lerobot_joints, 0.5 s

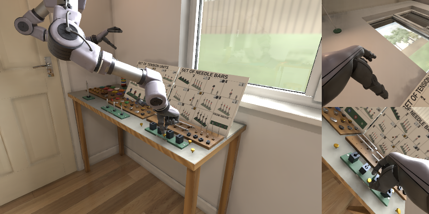R joints -20 36 86 73 -41 -60, 315 -432 53, 2 2 -100, 82 57 3, 11, tips 15 29 125, 22 65 126, 5 44 74, -11 40 66, -27 38 59. L joints -58 15 135 0 28 0, 289 257 416, 92 -15 -37, -34 20 -92, 96, tips 15 12 123, 26 -105 124, 5 -106 125, -16 -106 122, -40 -102 103. Torso joints 739. Base. Camera -19 -1079 434, 40 84 -35, 90 -43 1
{"right_j1.pos": -19.5, "right_j2.pos": 36.4, "right_j3.pos": 86.0, "right_j4.pos": 73.3, "right_j5.pos": -40.8, "right_j6.pos": -59.5, "right_grip.pos": 11, "right_thumb_x.pos": 14.8, "right_thumb_y.pos": 28.7, "right_thumb_z.pos": 124.6, "right_index_x.pos": 22.0, "right_index_y.pos": 64.8, "right_index_z.pos": 125.9, "right_middle_x.pos": 5.0, "right_middle_y.pos": 43.7, "right_middle_z.pos": 74.4, "right_ring_x.pos": -11.3, "right_ring_y.pos": 40.3, "right_ring_z.pos": 66.1, "right_little_x.pos": -27.1, "right_little_y.pos": 38.0, "right_little_z.pos": 59.1, "left_j1.pos": -57.5, "left_j2.pos": 14.6, "left_j3.pos": 135.0, "left_j4.pos": 0.4, "left_j5.pos": 28.4, "left_j6.pos": -0.5, "left_grip.pos": 100, "left_thumb_x.pos": 15.0, "left_thumb_y.pos": 12.0, "left_thumb_z.pos": 123.1, "left_index_x.pos": 25.9, "left_index_y.pos": -105.5, "left_index_z.pos": 124.4, "left_middle_x.pos": 5.0, "left_middle_y.pos": -106.2, "left_middle_z.pos": 125.3, "left_ring_x.pos": -16.1, "left_ring_y.pos": -106.3, "left_ring_z.pos": 121.7, "left_little_x.pos": -39.7, "left_little_y.pos": -102.0, "left_little_z.pos": 103.2, "t1.pos": 738.9, "forward.pos": 0.0, "left.pos": 0.0, "turn_left.pos": 0.0}

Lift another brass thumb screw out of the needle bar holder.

{"right_j1.pos": -18.2, "right_j2.pos": 35.3, "right_j3.pos": 83.5, "right_j4.pos": 73.9, "right_j5.pos": -41.0, "right_j6.pos": -61.9, "right_grip.pos": 11, "right_thumb_x.pos": 14.9, "right_thumb_y.pos": 28.7, "right_thumb_z.pos": 124.6, "right_index_x.pos": 21.7, "right_index_y.pos": 64.7, "right_index_z.pos": 125.9, "right_middle_x.pos": 5.0, "right_middle_y.pos": 43.7, "right_middle_z.pos": 74.5, "right_ring_x.pos": -11.4, "right_ring_y.pos": 40.3, "right_ring_z.pos": 66.2, "right_little_x.pos": -27.2, "right_little_y.pos": 38.0, "right_little_z.pos": 58.6, "left_j1.pos": -57.5, "left_j2.pos": 14.5, "left_j3.pos": 135.0, "left_j4.pos": 0.4, "left_j5.pos": 28.4, "left_j6.pos": -0.4, "left_grip.pos": 100, "left_thumb_x.pos": 15.0, "left_thumb_y.pos": 11.9, "left_thumb_z.pos": 123.1, "left_index_x.pos": 25.9, "left_index_y.pos": -105.4, "left_index_z.pos": 124.4, "left_middle_x.pos": 5.0, "left_middle_y.pos": -106.2, "left_middle_z.pos": 125.3, "left_ring_x.pos": -16.1, "left_ring_y.pos": -106.3, "left_ring_z.pos": 121.7, "left_little_x.pos": -39.7, "left_little_y.pos": -102.0, "left_little_z.pos": 103.2, "t1.pos": 738.9, "forward.pos": 0.0, "left.pos": 0.0, "turn_left.pos": 0.0}
